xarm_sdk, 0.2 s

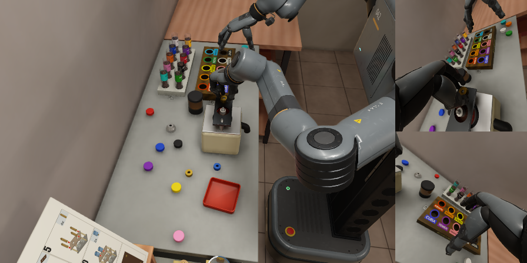R 489 -260 996, 0 0 -100, 100 -1 0, 96, tips 17 -13 122, 29 106 123, 6 107 125, -18 107 121. L 509 -1 980, -1 1 -100, -68 73 1, 24, tips 16 -25 123, 25 -66 124, 6 -67 124, -13 -41 61. Base. Camera 472 717 1642, 12 -64 -76, -99 -16 -2
right.set_servo_cartesian([489.4, -259.6, 996.0, 179.7, -0.1, 89.5])
right.set_gripper_position(850)
right.move_thumb(16.9, -12.7, 121.9)
right.move_index(29.1, 106.0, 123.5)
right.move_middle(5.6, 107.0, 124.6)
right.move_ring(-18.0, 106.8, 121.1)
left.set_servo_cartesian([509.0, -1.0, 980.1, 179.1, 0.0, -136.8])
left.set_gripper_position(216)
left.move_thumb(16.1, -25.3, 123.1)
left.move_index(25.3, -66.0, 124.3)
left.move_middle(5.6, -66.5, 124.0)
left.move_ring(-13.3, -41.4, 60.7)
base.move(0.0, 0.0, 0.0)

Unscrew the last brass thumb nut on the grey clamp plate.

right.set_servo_cartesian([489.6, -260.2, 995.9, 179.7, -0.1, 89.5])
left.set_servo_cartesian([509.5, -0.1, 981.0, 178.7, -0.3, -157.3])
left.set_gripper_position(222)
left.move_thumb(16.5, -25.6, 123.1)
left.move_index(25.2, -67.5, 124.2)
left.move_middle(5.6, -67.1, 123.9)
left.move_ring(-13.3, -40.4, 65.7)
base.move(-0.1, 0.0, 0.0)
